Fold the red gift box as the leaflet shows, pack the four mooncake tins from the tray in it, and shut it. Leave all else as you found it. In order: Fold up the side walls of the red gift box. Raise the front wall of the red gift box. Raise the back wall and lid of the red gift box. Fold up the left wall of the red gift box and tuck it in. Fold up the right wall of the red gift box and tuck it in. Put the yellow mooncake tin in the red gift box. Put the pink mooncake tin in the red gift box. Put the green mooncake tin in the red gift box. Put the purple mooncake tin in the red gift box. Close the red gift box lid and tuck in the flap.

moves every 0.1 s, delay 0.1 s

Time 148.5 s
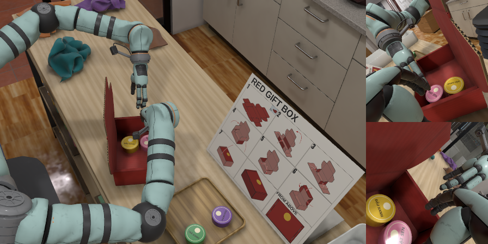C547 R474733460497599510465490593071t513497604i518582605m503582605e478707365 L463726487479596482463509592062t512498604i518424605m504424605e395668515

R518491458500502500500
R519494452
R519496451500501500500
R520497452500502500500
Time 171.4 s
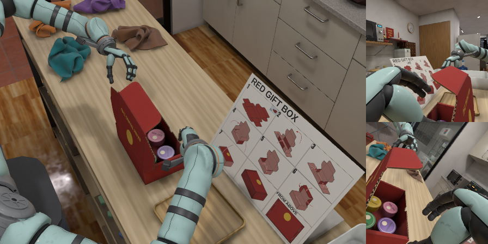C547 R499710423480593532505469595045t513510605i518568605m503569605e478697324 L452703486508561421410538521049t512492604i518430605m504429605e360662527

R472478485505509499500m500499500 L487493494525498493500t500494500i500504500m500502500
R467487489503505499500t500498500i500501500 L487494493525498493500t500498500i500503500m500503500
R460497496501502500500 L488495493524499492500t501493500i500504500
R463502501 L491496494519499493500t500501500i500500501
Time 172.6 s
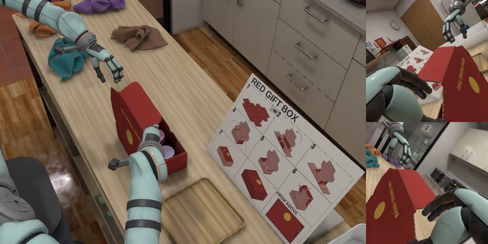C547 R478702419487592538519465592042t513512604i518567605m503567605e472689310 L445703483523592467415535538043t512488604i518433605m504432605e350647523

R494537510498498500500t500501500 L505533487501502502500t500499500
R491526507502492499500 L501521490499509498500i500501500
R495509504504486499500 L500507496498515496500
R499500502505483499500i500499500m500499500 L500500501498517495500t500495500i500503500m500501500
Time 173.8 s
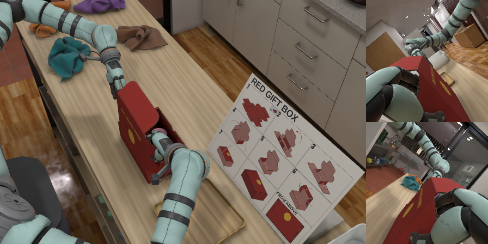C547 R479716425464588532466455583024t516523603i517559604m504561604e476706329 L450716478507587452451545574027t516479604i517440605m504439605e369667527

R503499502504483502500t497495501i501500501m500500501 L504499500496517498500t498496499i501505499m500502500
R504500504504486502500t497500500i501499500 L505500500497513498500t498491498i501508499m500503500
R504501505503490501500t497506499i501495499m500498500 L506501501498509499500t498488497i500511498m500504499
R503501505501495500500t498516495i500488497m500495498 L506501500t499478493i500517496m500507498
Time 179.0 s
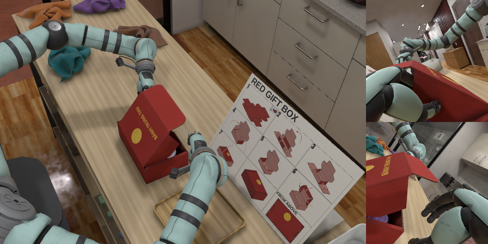C547 R506720430486591538506462592039t512514604i518566605m503566605e477706331 L468727479482578440453547575000t519466602i517453603m504453602e399682513

R482450494499516500500t500499500i500500499m500502500
R482463499499517500500t500494500i500506500m500506500
R484480507500520500500t500491500i500508500m500508500
R481492519501522498500e506494513
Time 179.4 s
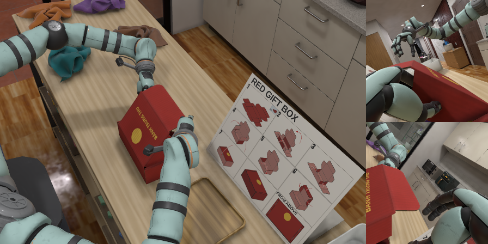C547 R499703429496592539529464589047t512510604i518569605m503570605e478691322 L468727479482578440453547575001t518466603i517452604m504453602e399682512

R476496531502523494500t501500500i500500501m501500500e510506533
R473496540502523492500t501498500i500502500m500502500e512512553
R471496544502523491500i500501500m500501500
R471497546501522491500
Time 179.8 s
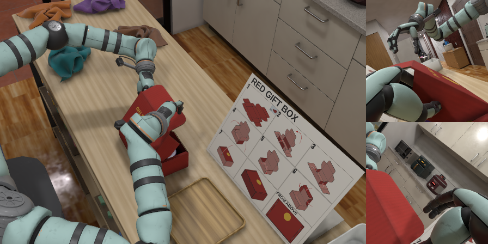C547 R490701443518591538554458573056t513505605i518574606m504574605e482691334 L468727479482578440453547575001t519466603i517452604m504453602e399682512

R471498546501521491500
R478498532500515493500
R489499513500506496500
hold
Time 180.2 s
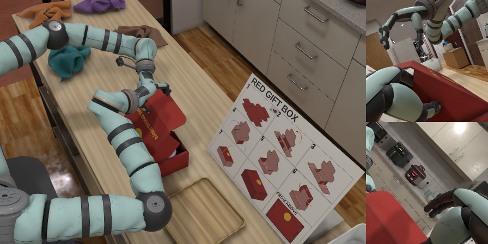C547 R482701458536587533566451558059t513503605i518576605m503576605e482694365 L468727480482578440453547575001t519466603i517452604m504453602e399682512

R500499497
hold
hold
R498508506497500503500 Lt498491497i500505499m500504498
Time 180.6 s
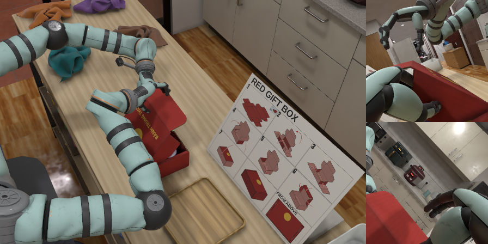C547 R481701459537587533565451557059t513503605i518576605m503576605e482695366 L468727479482578440453547575001t518466603i517452604m504453602e399682512

R498516513494500506500 Lt499482491i500512496m500507496
R497519515493499507500 Lt500476487i500515493m500509495
R497518513494499507500 Lt500477488i500514494m500510495
R498510507496500504500 L499500499500498500500t499482491i499510496m500508496
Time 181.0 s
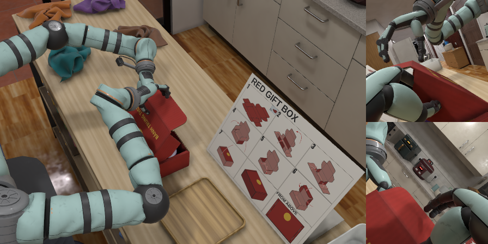C547 R480708464529592525569461561059t513503605i518576605m503576605e480696371 L468727479482578440453546575000t519465602i518454603m504454602e399682512

R499502502499500501500 L499500500500497500500t498487495i499507498m500505498
R499499499 L498500500500497500500t499496498i500502499m500501499
L498500500501496500500t499500500i501500500m500499500
L499500500501496500500t499501500i501500500m500498500
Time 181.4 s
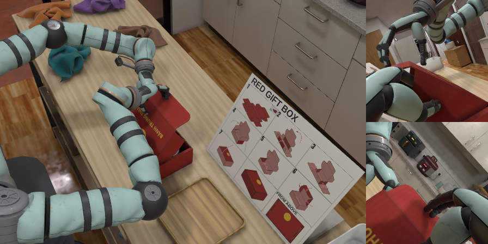C547 R480710465527593524570464562060t513503605i518576605m503576605e480696373 L468727480483579441450545574000t520465603i518453604m505455602e398681513

L499500500500496500500t499499500m500499500
L498501501500496500500t499500500i500500499m500499500
L498501501501497500500t499501499i500499499m500497500
L498500500501497500500t496510500i500491500m500490501
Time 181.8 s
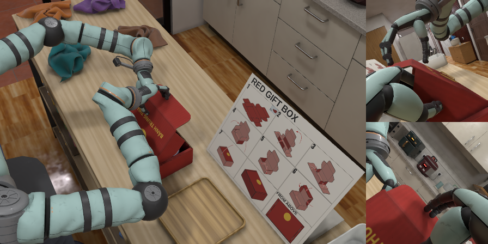C547 R480710465527593524570464562060t513503605i518576605m503576605e480696373 L468728481485579441446544572002t520467603i518452604m505453602e396681515

L501501502501496500500t493516501i500486501m499489502
L515504509503491498500t492517501i499485501m499490502
L528506516504487495500t495509501i499493501m499494502
L521504515504486495500t498502501i500500501
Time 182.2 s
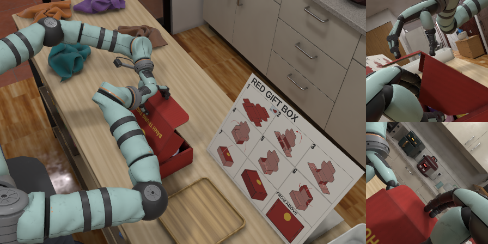C547 R480710466527593524570464562060t513503605i518576605m503576605e480696373 L473730484493581442440542568029t514482604i518438605m504442604e396681515

L506500513504486497500t500500501i500501501m500497501
L488493523504486498500
Rt499500500 L477488532505487499500t500502500i500498500m500497500
L477489524506492500500
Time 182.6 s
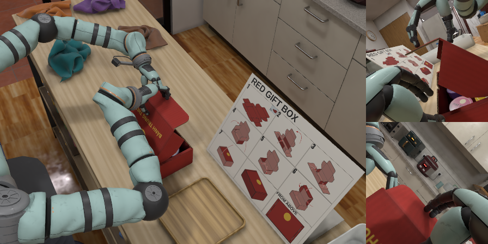C547 R480710465527593524570464562060t513503605i518576605m503576605e480696373 L474729493508585448428541556032t513483605i518438606m504439605e390680519

L479493508508497501500m500498500
L474495492511504502500t500503500i500498500m500497500
L466496481513509503500i500498500
L462496477514511503500t500503500i500497500m500497500
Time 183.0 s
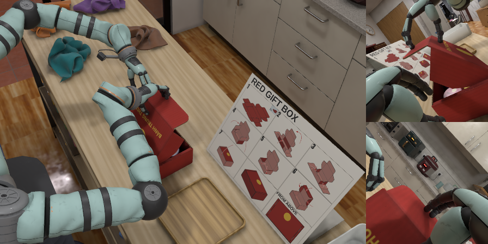C547 R480710466527593524570464562060t513503605i518576605m503576605e480696373 L463727496507591460427532561037t512485605i518436605m504436605e378672525

L462497475514512502500
L465499472514513501500t500504500i500496500m500496500
Rt500501500 L471502468514513500500t500502500i500498500m500498500
L481508459513512499500t500505500i500495500m500495500
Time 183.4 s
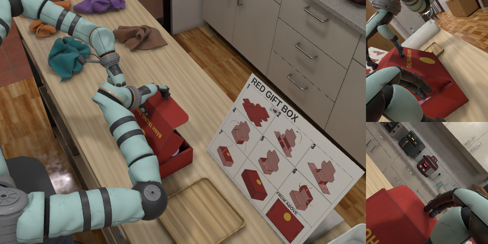C547 R480710466527593524570464562060t513503605i518576605m503576605e480696373 L447727486502598480439517578043t512489605i518433605m504433605e369661526

L491514451511512499500t500502500i500498500m500498500e526485489
L501518451509511499500t500504500i500496500m500496500
L511522454507510500500i500498500
L521526462505509501500
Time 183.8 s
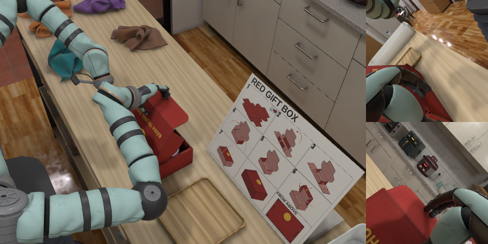C547 R480710465527593524570464562060t513503604i518576605m503576605e480696373 L444735467502600495453505588050t512492605i518429605m504429605e378654521

L527527471504507501500
Rt499501500 L518517484502504500500
L506505494
L500499499
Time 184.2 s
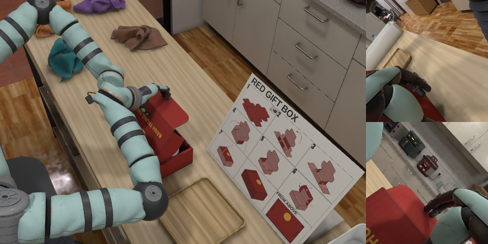C547 R480710465527593524570464562060t513503604i518576605m503576605e480696373 L453744457500600500461500592053t513493605i518428605m504428605e396659512

hold
hold
hold
R500499499 L500499500
R501499499 L500499501
